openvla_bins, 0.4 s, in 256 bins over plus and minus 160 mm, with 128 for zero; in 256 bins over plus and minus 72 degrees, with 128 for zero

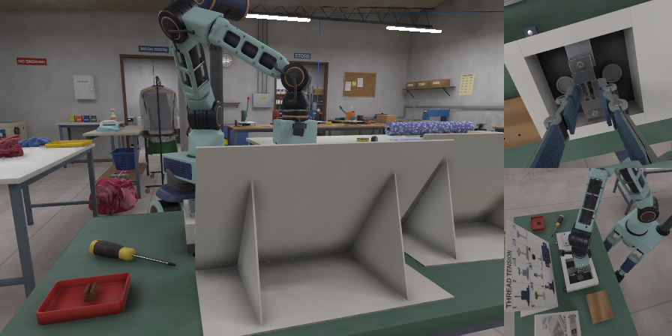R 103 60 784, -1 98 20, -97 4 -24, 29. Base. Camera 318, 0 -98 -20

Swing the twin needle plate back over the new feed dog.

127 138 129 128 129 128 0 128 128 128
